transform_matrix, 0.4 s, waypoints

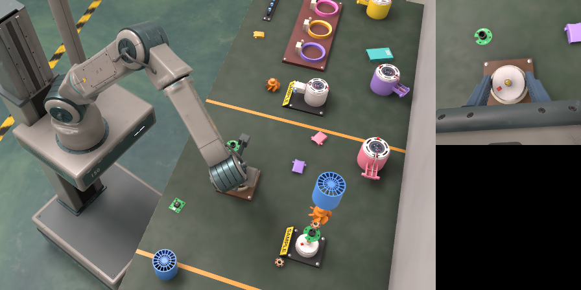R 570 130 53, -18 53 -82, 95 32 0, 56. Base. Camera 925 -451 1140, -34 46 -82, 80 60 0
matrix: -0.263 0.947 -0.184 0.570 0.782 0.321 0.535 0.130 0.565 -0.003 -0.825 0.053; gripper: 0.056
base: 0.000 0.000 0.000

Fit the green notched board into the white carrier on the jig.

matrix: -0.263 0.947 -0.184 0.569 0.781 0.321 0.536 0.130 0.566 -0.003 -0.824 0.050; gripper: 0.052
